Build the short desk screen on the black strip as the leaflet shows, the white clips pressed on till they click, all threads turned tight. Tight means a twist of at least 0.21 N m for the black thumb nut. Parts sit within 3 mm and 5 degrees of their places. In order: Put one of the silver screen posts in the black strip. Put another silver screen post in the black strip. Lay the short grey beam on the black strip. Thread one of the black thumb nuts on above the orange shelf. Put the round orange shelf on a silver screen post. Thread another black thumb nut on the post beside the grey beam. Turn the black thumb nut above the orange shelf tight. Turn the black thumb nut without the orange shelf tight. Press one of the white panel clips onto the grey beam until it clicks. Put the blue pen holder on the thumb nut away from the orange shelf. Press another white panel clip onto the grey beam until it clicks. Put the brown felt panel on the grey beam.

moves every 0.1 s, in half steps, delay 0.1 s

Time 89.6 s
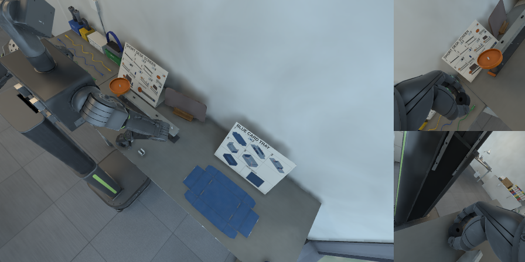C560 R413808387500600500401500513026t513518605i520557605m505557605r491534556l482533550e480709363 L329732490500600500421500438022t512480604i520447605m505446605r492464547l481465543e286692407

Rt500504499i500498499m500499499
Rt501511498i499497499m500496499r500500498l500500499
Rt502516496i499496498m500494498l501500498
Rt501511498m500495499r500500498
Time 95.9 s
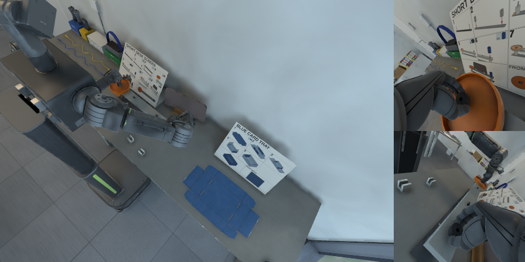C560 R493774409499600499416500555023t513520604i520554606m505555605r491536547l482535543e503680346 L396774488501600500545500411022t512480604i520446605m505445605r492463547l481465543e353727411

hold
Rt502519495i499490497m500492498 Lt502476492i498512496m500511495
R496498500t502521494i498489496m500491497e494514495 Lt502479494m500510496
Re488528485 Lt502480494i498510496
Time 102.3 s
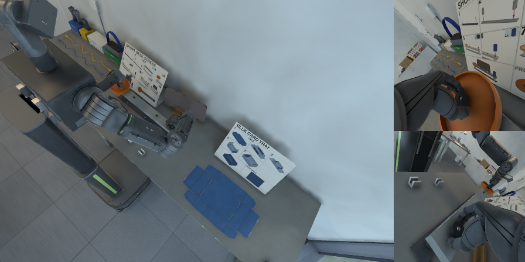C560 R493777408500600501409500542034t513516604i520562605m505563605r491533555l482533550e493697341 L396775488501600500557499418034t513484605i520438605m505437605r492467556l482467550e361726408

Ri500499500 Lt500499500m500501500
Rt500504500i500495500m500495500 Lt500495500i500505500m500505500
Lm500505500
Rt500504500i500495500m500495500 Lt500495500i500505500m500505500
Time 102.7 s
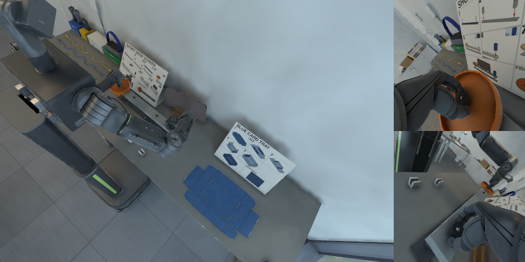C560 R493777409500600500409500542029t513518604i520559605m505560605r491533555l482533550e493697341 L396775487500600499557499418029t513481605i520440605m505440605r492467556l482467550e361726409

Rt500504500i500495500m500495500 Lt500495500i500500499m500500499
Rt500499500i500499500m500495500 Lt500499499i500502499m500502499
Rt500505499i499497499m500498499 Lt500491498i499506499m500505498r500500499l500500499
R498498499500512500500t501514497i499494498m500495498r500500498l501501498 L497498501500512500500t501484495i499510498m500510497r500500497l500500498e476504508
R498498499500530500500t501516496i499493498m500495497 L497498501500532500500t501480493i499512497m500511496e440506521
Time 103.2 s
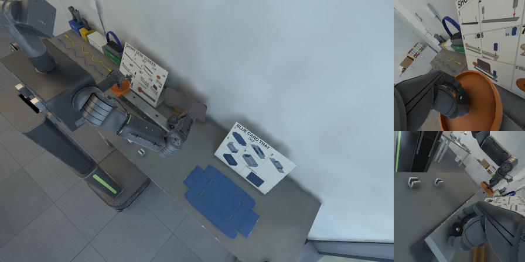C560 R493777409500600500409500543025t513519604i520556605m505557605r491533555l482533550e493697341 L396775487500600499557499418024t513478604i520442605m505441605r492467555l482467549e361726409

R496498498500564500500t501514496m500494497r500500497 L497498501501564498500r500500497l501500498e393506533
R496498498500600500500t502515496i499492498m499492497l501500498 L496498498501600498500t501486497i499507499m500507498l501500498e355498547
R496500498499622497500r500500498 L496498498501622498500t501484495i499508498m500508497r500500498
R496498498501630498500t503517496i498490498m500491497r500500498l500500498e483488424 L496498498501630498500t502481494i499508498m500509497r500500498l500500498
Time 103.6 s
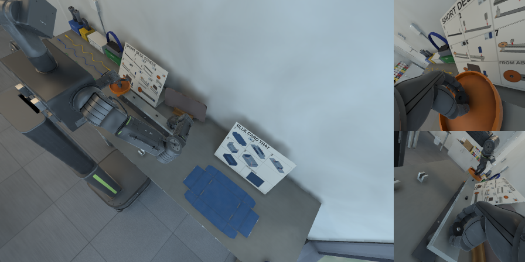C560 R493777408500600499433501574022t511521604i521556605m505557605r491533552l482533547e492696334 L396775488500600500521500402023t513479604i520443605m505442605r492467552l483467547e347727413

R495498502502628501500t504519494i498489497m500489496r500500498l500500498e454520427 L498498499501630498500t502479493i499510497r500500498l500500498e360460586
R494498504504626502500t504519494r500500498 L501498498499630497500r500500498
R494498504504630500500r500501498l500501498e371596446 L502498496499632497500m499510497r500499498l500499499
R497498501504636497500t506521494r500501498 L502498496499638497500l500499499
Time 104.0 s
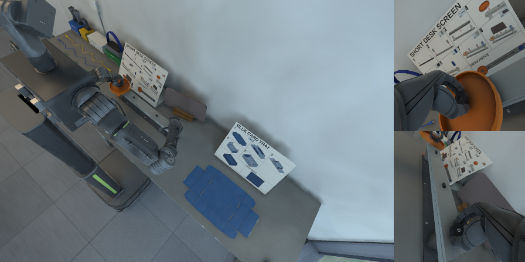C560 R492777409499600498500502600022t509521604i520554605m505556605r492533550l482533545e486698322 L396775487499600500448500414022t512478604i520444605m506442605r492467550l483467545e323721426

R501498498502644496500 L499498497499640497500
R503498495502644496500t507522494r500501499l500501499 L492498503499638497500i499504499r499499499l500499499
R501498494499642497500 L489498508499632497500t504479493i499500500m500510496
R498498495499640497500e346566604 L488498514498632499500t500480493i500498501
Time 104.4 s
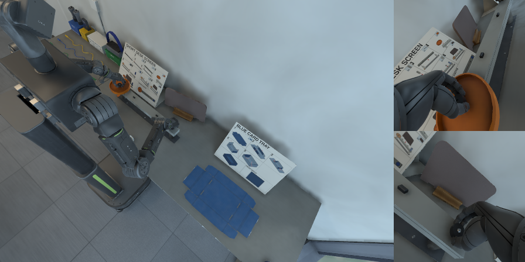C560 R493777409499600501571500570022t509521604i520554605m505556605r492535548l482535543e458717321 L397776486499600500402499479016t516476604i519450603m505443605r492465548l482466543e311704455

R498498495498642499500t505520494i498490497r500501499e381546624 L494496512499636497500t496484495i500501500m500511496r500499499l500499499
R497498496498646499500 L500494509498642495500t491487495i499505498m500512495
R498498499499642497500t501519494i498488496e395514671 L504494506498640495500t489489496i499507498m500513495r500499499
R496498500496604498500e413500644 L505494507498604495500
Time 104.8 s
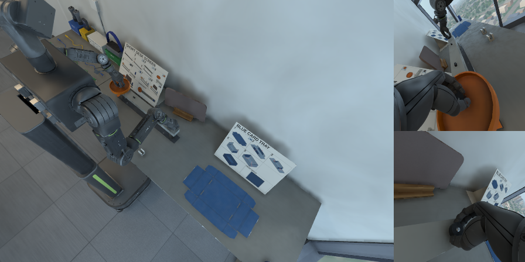C560 R493777409499600501600501496022t512521604i521555605m505556605r492536547l482535543e435726339 L395776487499600500416499554015t521472603i519447604m504442605r492465547l482465542e320697468

R494498499496558498500 L505494507499558497500t489487496i500505499
Lt488487495
L507494504
Lt487486494
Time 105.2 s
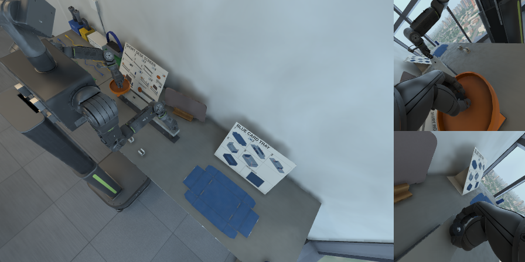C560 R493777409501600501592499461021t509522604i521555605m505557605r492536547l482535543e424726357 L395776487500600499440501580016t520473603i520447604m505442605r492464547l482465542e329698471

R496498498499500502500
hold
hold
Rt501510498i498493498m500493498 Lt493492498i499502500m500507498
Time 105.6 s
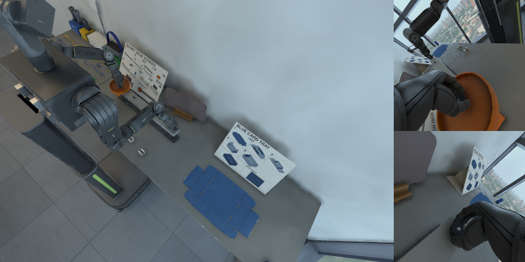C560 R493777409501600500592500461021t510522604i521555605m505557605r492536547l482535543e424726357 L395776487500600499440501580016t519474603i520448604m505442605r492464547l482465542e329698472

R496500498499492502500t500501500i500499500m500499500 L509496505501492498500t499499500i500501500m500501500
R497500496499456502500t500499500i500501500m500501500e527506438 L509496505501456498500t500501500i500499500m500499500
R497500496500414500500t500499500i500501500m500501500 L507498504502416501500t499501500i500499500m500499500
R497500496500382500500t500498500i500502500m500502500e572496359 L504498502502384501500t498502500i500498500m500498500
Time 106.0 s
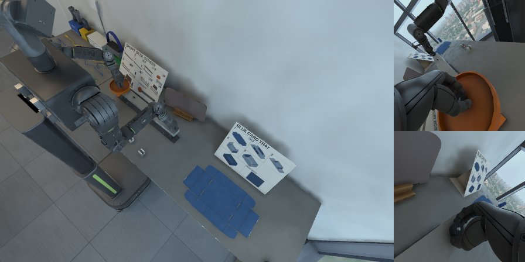C560 R493777409500600500596500472025t510520604i522557606m505559606r492536547l482535543e425726355 L395776487500600499430501572020t522475604i521445605m505441606r492464547l482465542e328698471

R496500498500370500500t500498500i500502500m500502500 L502498501502370501500t498502500m500497500
R498500499500368500500t501496500i499506500m500504500r500499502l500500501 L501498498501368498500t496505500i499496499m500495499r500501502l500501501e429490464
R498498499500368500500i499504500m500502500r500499505l501498504 L504496496500370496500t494506500i498495499r500502505l500502504e443520440
R498498499499368502500t502498500m500501499r500499505l500499503 L507494495500372496500i498496500m500499500r500500504l500501503
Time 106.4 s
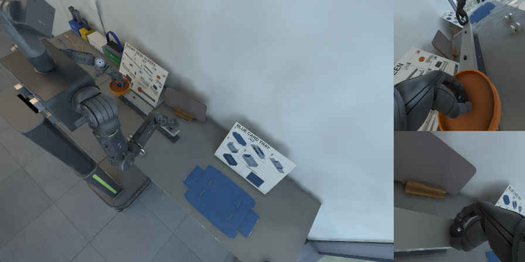C560 R493777409501600500590499543032t511517604i521562606m505562606r492535548l482535543e438725332 L395776488498600500400498507029t518480604i521440605m505437605r492465548l482465543e316696467

R496498498501366503500r500500502l500499504 L506494496502370496500t496503500m500502500r500500503l500500504
R497498496501366503500i499500500r500500502l500499503 L502496501503366499500i500500501l501501503e518612336
R499498493501366503500 L496498504504362500500r500500502l501501503
R505500489499372502500l501499502 L491498504504364502500
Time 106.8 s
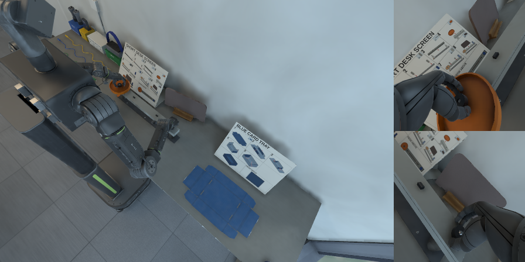C560 R491777410501600499533500594034t512516604i520563606m505562605r492534553l482533548e466712319 L397775487501600498421499438033t513483604i519437606m505437605r492465552l482467548e312708448

R513500487499378502500r500500502e623408549 L489500504501368503500r500500502
R514498489499378502500 L491502500501370503500l500500501e624562388
R508494497502374501500 L494502499500370504500l500500501e637544415
R499492502503368504500 L495500497501368503500r500500501e657530429
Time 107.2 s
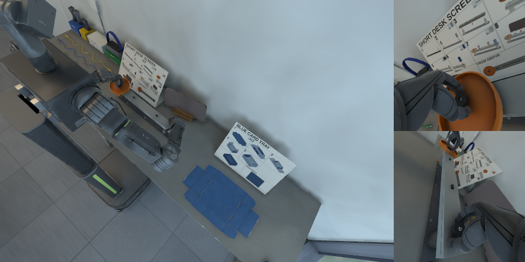C560 R493778408501600498463503593034t512516604i520563606m505562605r492534555l482532550e489696325 L396775488502600499486499401033t513484604i520438606m505438605r492465554l482467549e327723423

R496492503503366504500 L498498499501366503500e694512423
R498492504503394504500 L498500495499396502500r500501501e672498435
R498494504501436503500 L500502491498438504500
hold
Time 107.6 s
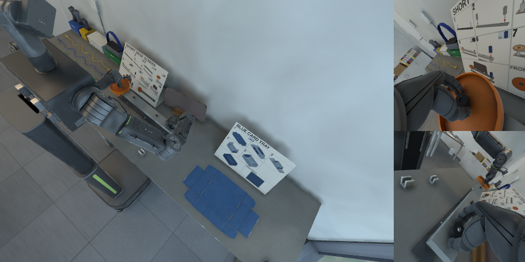C560 R493777408501600500412501548034t512516604i520563606m505562605r492534555l482532550e492697338 L396775488502600500552499415034t513484604i520438606m505438605r492466555l482467550e355727411

L496500494
hold
hold
Rt500504500i500495499m500497500 Lt500497500i500505499m500503500
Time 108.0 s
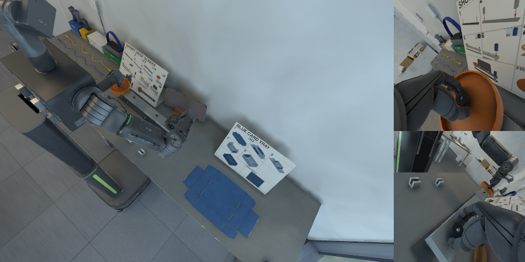C560 R492777408500600500409500542034t512516604i520563606m505562605r492534555l482532550e492698341 L396775487501600500557500418034t513484604i520438606m505438605r492466555l482467550e361726409

Rt500505500i500494499m500496500 Lt500496500i500506499m500504500
Ri500494500m500496500 Li500505500m500504501
Rt500499500i500496500m500496500 Lt499497500i500499500m500504500
Ri500501500m500496500 Lt499497500i500499500m501500500
